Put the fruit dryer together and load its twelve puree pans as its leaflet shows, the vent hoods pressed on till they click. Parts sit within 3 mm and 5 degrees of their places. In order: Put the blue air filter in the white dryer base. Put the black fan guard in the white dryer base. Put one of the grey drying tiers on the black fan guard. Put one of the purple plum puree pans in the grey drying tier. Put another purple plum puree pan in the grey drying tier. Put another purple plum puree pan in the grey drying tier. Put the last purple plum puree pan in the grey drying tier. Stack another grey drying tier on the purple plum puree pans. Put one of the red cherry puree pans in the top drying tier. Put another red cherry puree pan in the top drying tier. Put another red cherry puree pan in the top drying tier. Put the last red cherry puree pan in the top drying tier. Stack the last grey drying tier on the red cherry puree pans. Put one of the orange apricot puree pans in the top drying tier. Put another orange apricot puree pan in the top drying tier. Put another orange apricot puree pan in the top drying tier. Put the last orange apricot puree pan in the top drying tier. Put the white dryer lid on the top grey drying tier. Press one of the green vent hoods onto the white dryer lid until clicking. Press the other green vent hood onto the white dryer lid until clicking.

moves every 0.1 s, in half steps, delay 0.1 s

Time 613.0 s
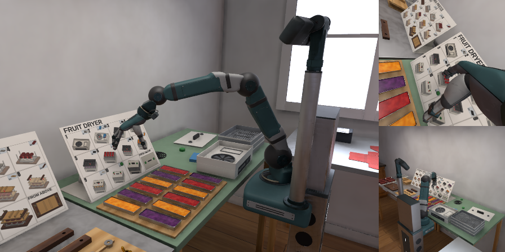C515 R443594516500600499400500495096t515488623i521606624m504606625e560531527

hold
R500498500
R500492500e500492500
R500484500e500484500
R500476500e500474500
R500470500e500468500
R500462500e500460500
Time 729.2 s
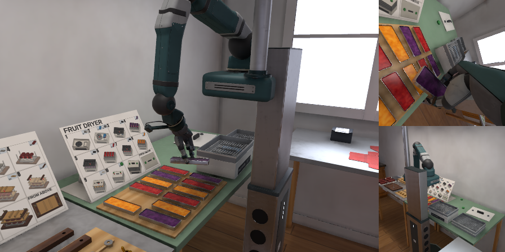C515 R503594486529593477536511593026t516519624i515575625m506545564e497454482

B448503439
R500500500500500500500 B441504432
B435504426
B431505422
R502498500 B430505419
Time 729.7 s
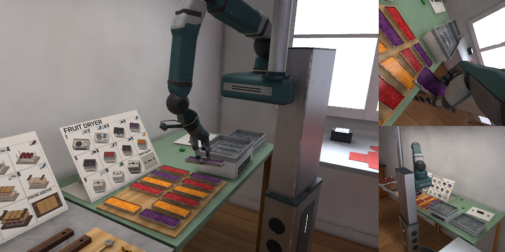C515 R519594484523593471556511582026t516519624i515575625m506545564e511454482

B431505420
B432505423
B436505427
R500500498 B443504434
B451503445
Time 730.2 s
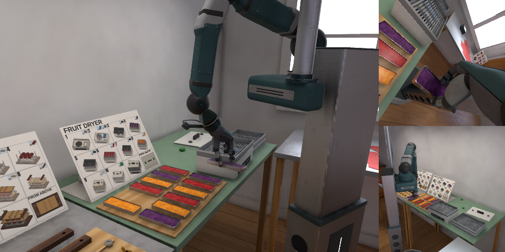C515 R537594477514593466577512563026t516519624i515575625m506545564e528454478

B461502456
R498500502 B471502467
B482501480
B494501491
R498498500 B510501487
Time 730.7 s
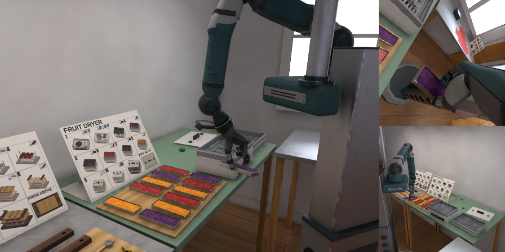C515 R546594471509593464585511551026t516519624i515575625m506545564e537454473

R498500502 B527500470
R497500508 B543499448
B553497433
B558496429
R504498502 B557496431
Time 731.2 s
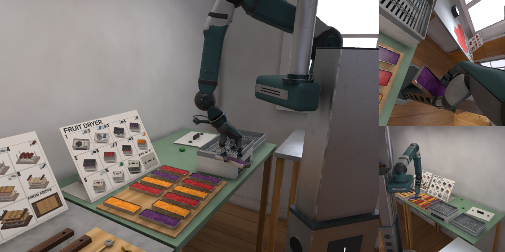C515 R542594488506593464589511544026t516519624i515575625m506545564e534454496

B550497441
B538498455
B522499474
B511499493
R499498490 B512500512
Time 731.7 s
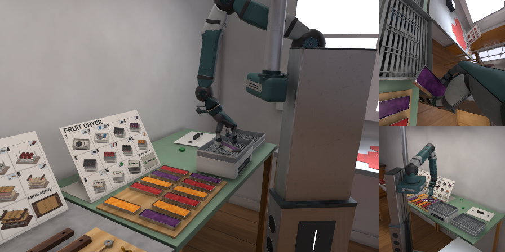C515 R543594529498593463596512524026t516519624i515575625m506545564e536454532

B524500529
B537501542
R499502508 B548502552
B557503562
B564504569
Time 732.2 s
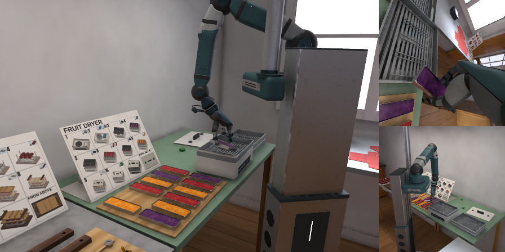C515 R539594535502593463593511534026t516519624i515575625m506545564e531454538

B567504572
B567504572
B565504570
B560504565
B552503556
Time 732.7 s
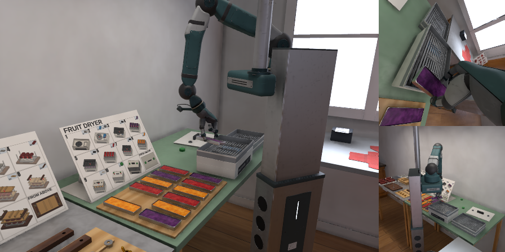C515 R527594548510593465583511554026t516519624i515575625m506545564e517454549

B542502544
B530501530
R502498498 B517500517
hold
R502498498
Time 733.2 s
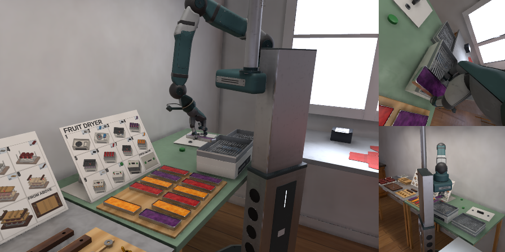C515 R516594555516593467573511567026t516519624i515575625m506545564e508454555

hold
hold
hold
hold
hold
